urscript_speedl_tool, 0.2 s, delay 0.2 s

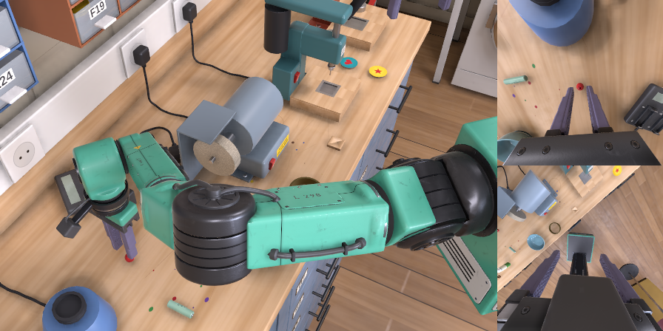R 270 454 746, 0 100 0, 96 0 29, 80. L -226 819 532, -1 100 0, -84 -1 55, 25. Camera 866, 0 75 67, 100 0 0

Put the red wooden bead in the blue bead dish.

speedl(in_tool([0.000, 0.000, 0.000, 0.00, 0.00, 0.00]), a=5) # right
rq_move(0) # right
speedl(in_tool([-0.009, 0.001, 0.061, 0.00, 0.00, 0.00]), a=5) # left
rq_move(183) # left
